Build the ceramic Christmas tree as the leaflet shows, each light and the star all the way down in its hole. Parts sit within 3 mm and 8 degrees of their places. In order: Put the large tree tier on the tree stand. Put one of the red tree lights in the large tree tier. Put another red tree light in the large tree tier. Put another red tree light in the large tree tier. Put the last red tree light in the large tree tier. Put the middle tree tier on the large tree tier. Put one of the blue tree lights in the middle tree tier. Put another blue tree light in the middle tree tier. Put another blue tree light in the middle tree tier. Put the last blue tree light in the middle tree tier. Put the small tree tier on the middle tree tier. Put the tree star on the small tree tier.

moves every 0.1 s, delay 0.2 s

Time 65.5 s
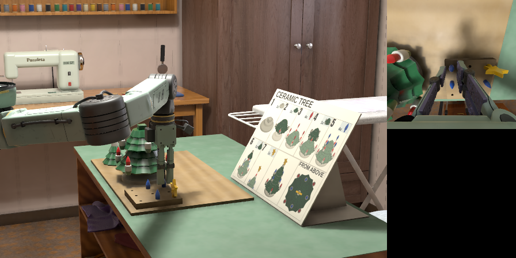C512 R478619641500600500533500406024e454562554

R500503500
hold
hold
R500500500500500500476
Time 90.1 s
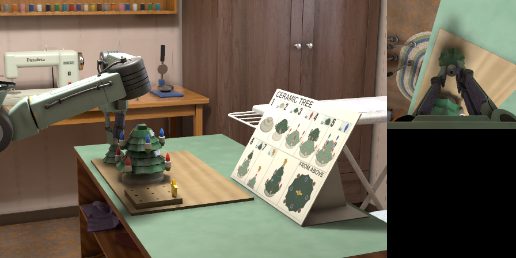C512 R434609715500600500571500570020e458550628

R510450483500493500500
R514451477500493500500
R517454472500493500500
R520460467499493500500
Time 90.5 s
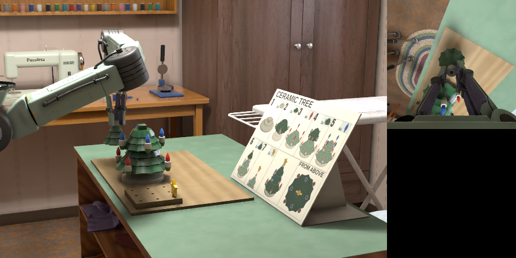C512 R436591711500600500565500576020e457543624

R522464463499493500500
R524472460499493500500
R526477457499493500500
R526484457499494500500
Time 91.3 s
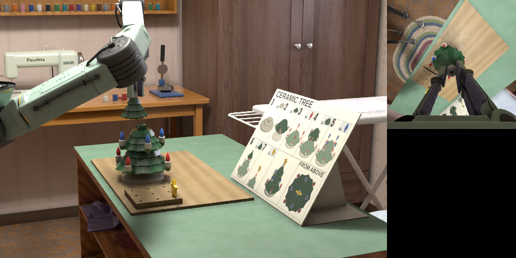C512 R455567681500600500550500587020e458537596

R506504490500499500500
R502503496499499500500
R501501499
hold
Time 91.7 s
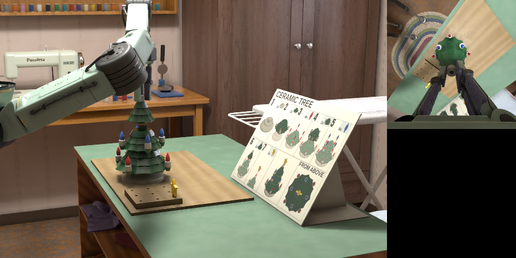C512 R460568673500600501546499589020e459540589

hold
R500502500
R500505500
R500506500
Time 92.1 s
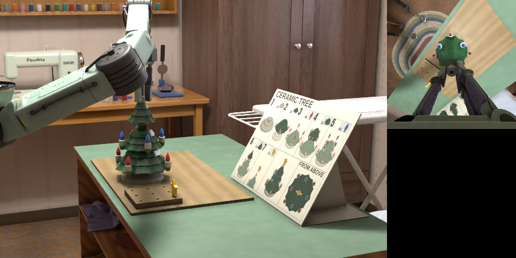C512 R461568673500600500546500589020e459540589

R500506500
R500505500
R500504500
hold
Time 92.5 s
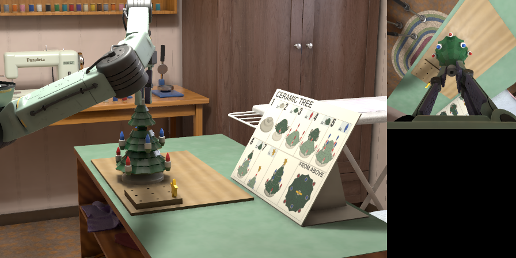C512 R461571673500600500546500589020e459541588

hold
R500500500
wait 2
R500502500
R500505500
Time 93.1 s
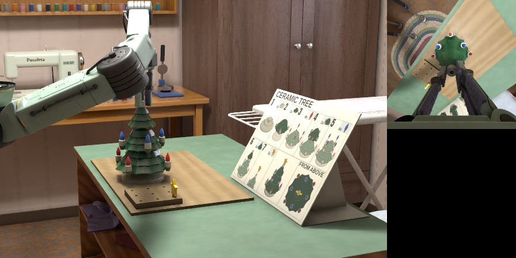C512 R461572673500600500546500589020e459542588

R500507500
R500506500
hold
R500501500
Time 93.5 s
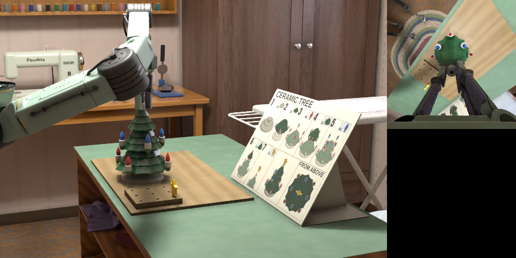C512 R461574673500600500546500589020e460543588

hold
hold
R500501500500500500510
hold
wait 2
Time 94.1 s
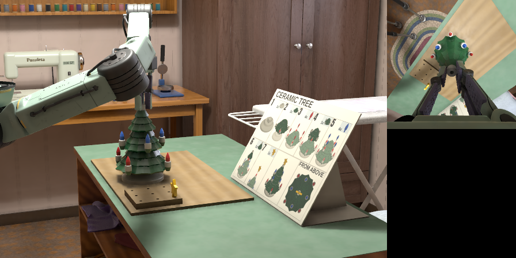C512 R461574673500600500546500589024e460543588

R500497500
R500491500
R500484499500501500500
R502479496500503500500
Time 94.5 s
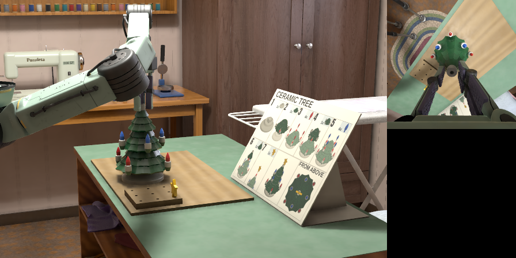C512 R461574673500600500546500589030e460543588

R505483488500506500497
R511494477500509500500
R516509467500511500500
R518520461500514500500
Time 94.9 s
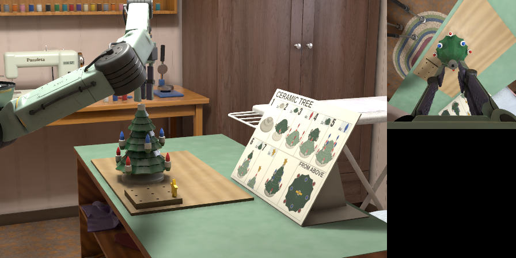C512 R461567671500600500550500587029e458539587

R519528458500515500500
R519530459500515500500e490514459
R519533459500516501500e483504459
R519534460500516500500e481502461
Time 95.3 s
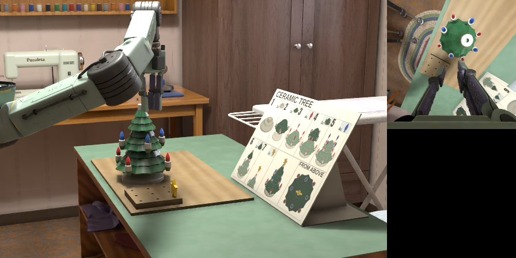C512 R469574656500600500565499576027e456544572

R518534461500516500500e484509466
R518536462500516500500
R517536463500515500500
R515532466500514500500
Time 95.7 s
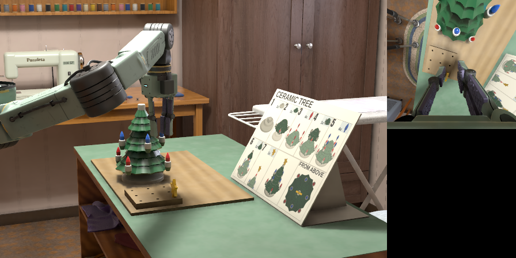C512 R477588639500600500581500559027e450547555

R513528472499512500500
R511523478499510500500
R507517484500507500500
R504511489500504499500
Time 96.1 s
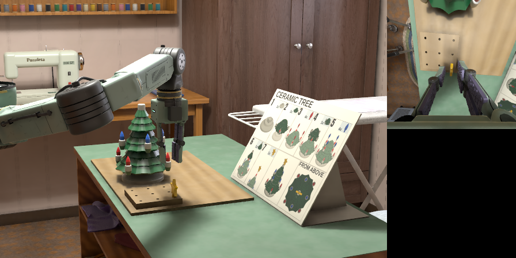C512 R484602625500600500591500541027e445554544

R503506494500502499500
hold
hold
hold
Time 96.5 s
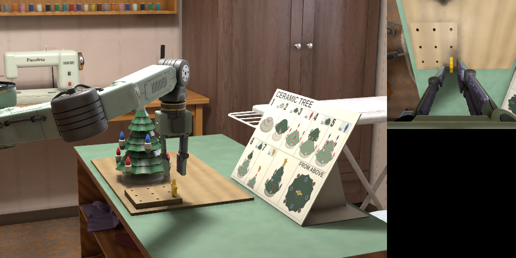C512 R486607620500600500594500535027e443557541

R499504500500500500497
R499509500500499500500
R499515500
R500518500500499500500
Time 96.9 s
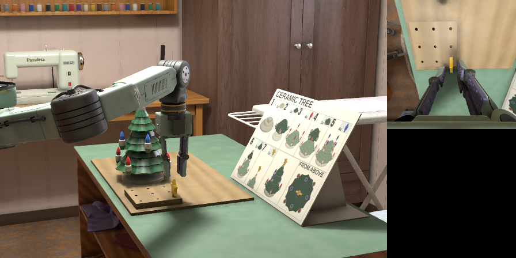C512 R486608620500600500594500535024e443557541

R500517500
R500514500
R500510500
R500507500
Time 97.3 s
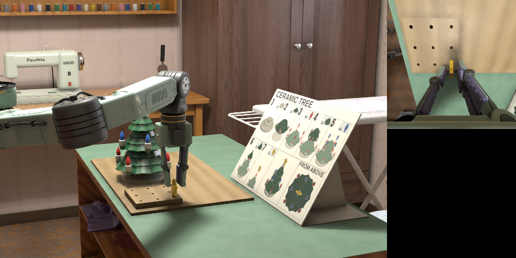C512 R486615620500600500593500536024e444560540

hold
R500501500
R500500500500500500476
hold
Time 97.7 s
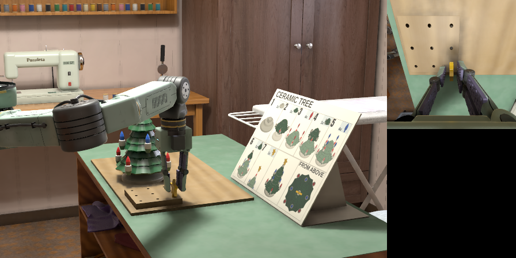C512 R486617620500600500593500536024e444562540

hold
hold
hold
hold
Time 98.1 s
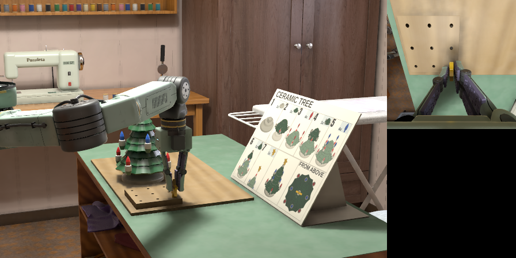C512 R486617620500600500593500536009e444562540

hold
hold
R500499500
R500494500
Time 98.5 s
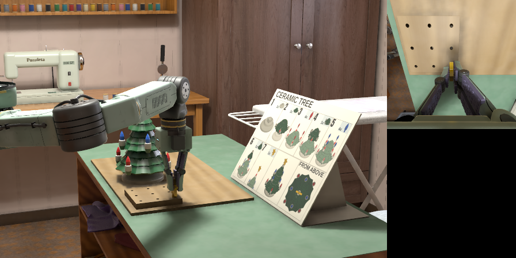C512 R486617620500600500593500536007e444562540

R500488501
R498480503
R496473508
R493464516
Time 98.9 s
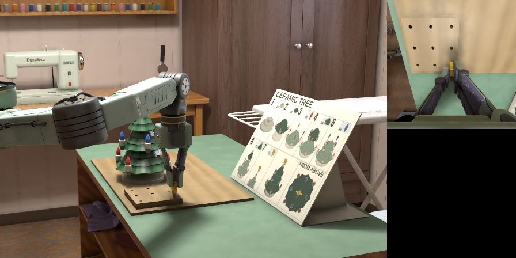C512 R486614620500600500593500536007e444561540

R490459524
R487456529
R485456532
R484457533
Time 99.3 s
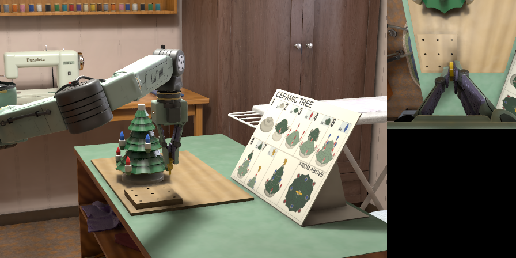C512 R483599628501600500593499536007e445553545

R484459533
R484460534
R484461536
R483462537
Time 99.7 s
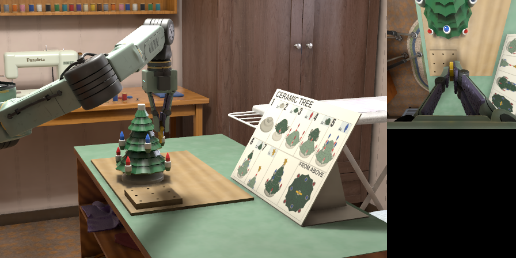C512 R476581641500600500593500536007e448542556

R483463537
R483468536500499500500
R484472535e509494537
R486480530e510500532
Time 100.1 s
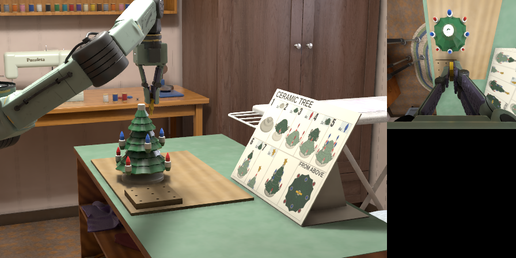C512 R468565657500600500593500536007e450532570

R490487524
R493494517
R495498511
R498500505
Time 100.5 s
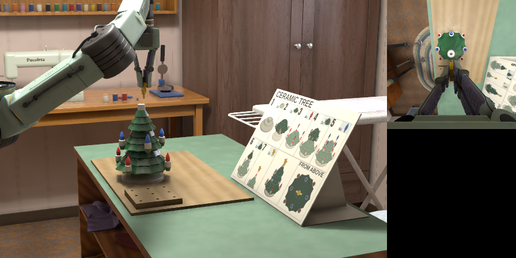C512 R462557669500600500593500537007e452529586

R499500501
hold
R500500500
R500501501
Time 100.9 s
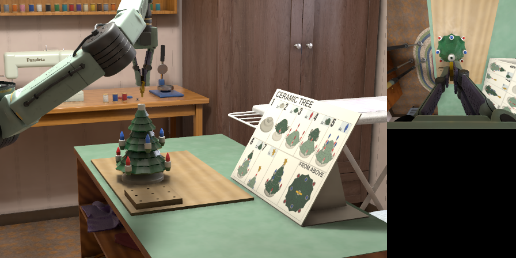C512 R461557670500600500593500537007e452528587

R499504503
R498508505
R498512506500501500500
R498513506
R498512504
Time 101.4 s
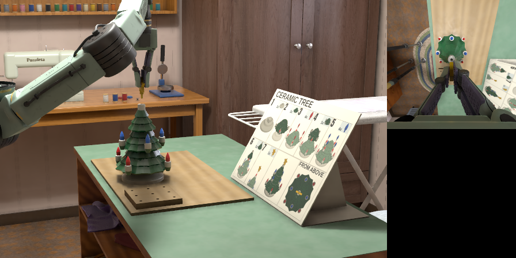C512 R461558671500600500593500537007e453529587

R499511501
R501509499
R501507500
R500504500
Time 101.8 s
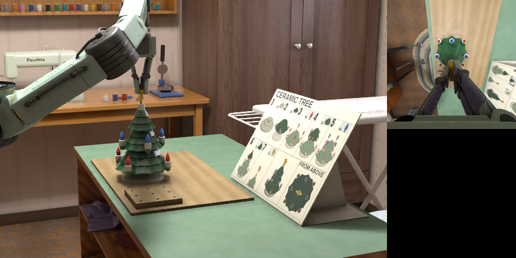C512 R460563673500600500593500536007e454531587

hold
R500500500
hold
R500500500500500500510
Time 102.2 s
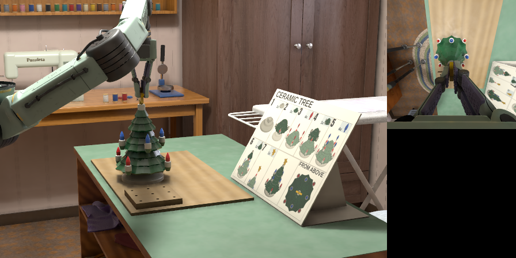C512 R460565673500600500593500536007e454531587

hold
hold
hold
R500499500
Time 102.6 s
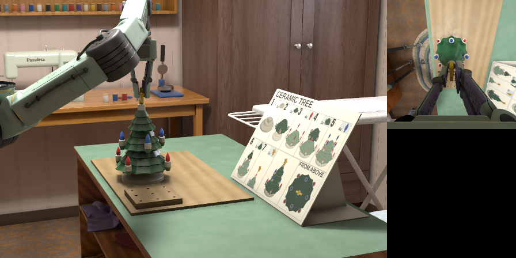C512 R460565673500600500593500536018e454531587

R500494500
R500487500
R499479500
R497475498500500500540
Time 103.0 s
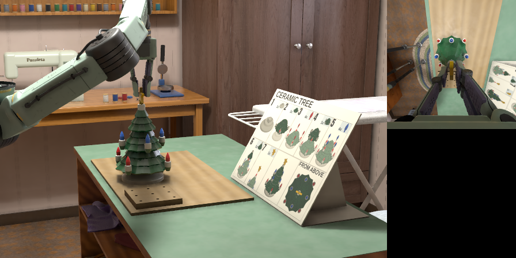C512 R460564673500600500593500536017e454531587

R489478492500500500540
R478486483500500500540
R467496474500500500540
R460502469500500500540
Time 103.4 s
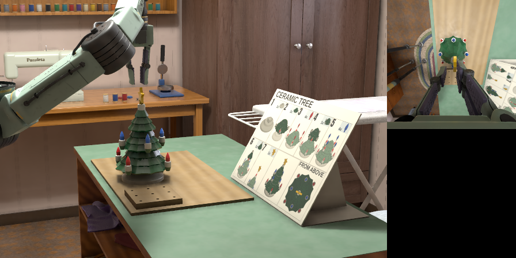C512 R457555670500600500593500536025e452527588

R458506468
R460507469
R467506474
R474504480
